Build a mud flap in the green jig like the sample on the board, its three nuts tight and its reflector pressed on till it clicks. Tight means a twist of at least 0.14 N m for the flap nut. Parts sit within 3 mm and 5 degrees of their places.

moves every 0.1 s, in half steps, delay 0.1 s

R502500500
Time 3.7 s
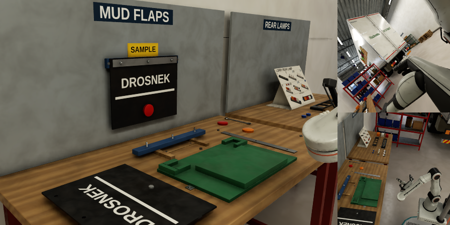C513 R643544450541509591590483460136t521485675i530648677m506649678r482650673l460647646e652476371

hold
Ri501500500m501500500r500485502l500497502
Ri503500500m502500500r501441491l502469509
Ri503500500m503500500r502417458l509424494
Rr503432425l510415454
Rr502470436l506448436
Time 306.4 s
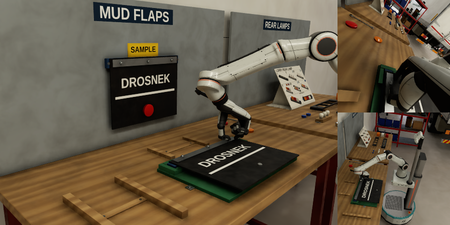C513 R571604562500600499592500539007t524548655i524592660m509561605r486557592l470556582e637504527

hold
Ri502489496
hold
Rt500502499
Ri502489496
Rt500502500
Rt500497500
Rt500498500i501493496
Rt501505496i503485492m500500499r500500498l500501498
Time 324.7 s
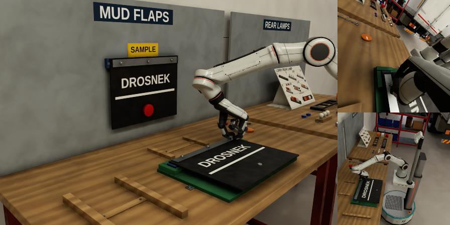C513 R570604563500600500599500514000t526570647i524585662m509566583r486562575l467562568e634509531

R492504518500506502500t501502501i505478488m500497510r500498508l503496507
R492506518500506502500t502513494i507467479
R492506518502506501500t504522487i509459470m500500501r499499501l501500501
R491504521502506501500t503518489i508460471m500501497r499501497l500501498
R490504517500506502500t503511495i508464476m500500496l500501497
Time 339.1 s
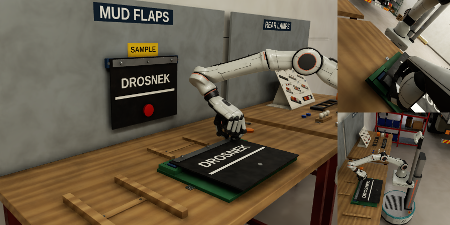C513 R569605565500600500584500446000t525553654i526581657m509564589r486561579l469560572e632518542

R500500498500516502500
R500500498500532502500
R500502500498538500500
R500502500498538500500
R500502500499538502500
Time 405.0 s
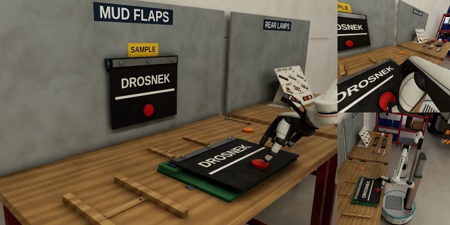C513 R588589506449582524526488596060t507508674i521617678m509562605r486557594l470556584e684476500

R535412502t510509502
R533420502
R529432501
R521452501t501501500
R513470501
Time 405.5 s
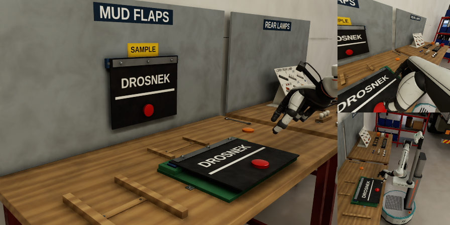C513 R597567506449582524526488596052t520516677i521617678m509562605r486557594l470556584e700472510

R507484502
hold
hold
hold
hold
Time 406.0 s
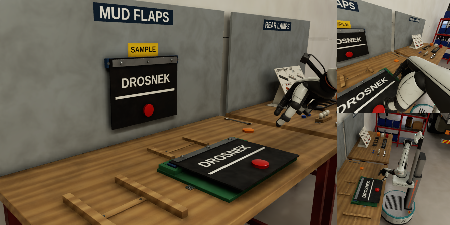C513 R598563506449582525526488596052t521517676i521617678m509562605r486557594l470556584e702472512

hold
hold
hold
hold
hold
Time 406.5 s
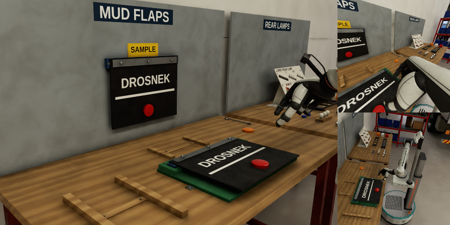C513 R598563506449582525526488596052t521517676i521617678m509562605r486557594l470556584e702472512

hold
hold
hold
hold
hold
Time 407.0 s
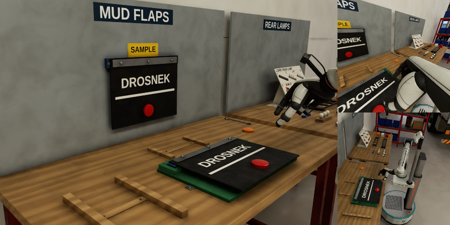C513 R598563506449582525526488596052t521517676i521617678m509562605r486557594l470556584e702472512

done
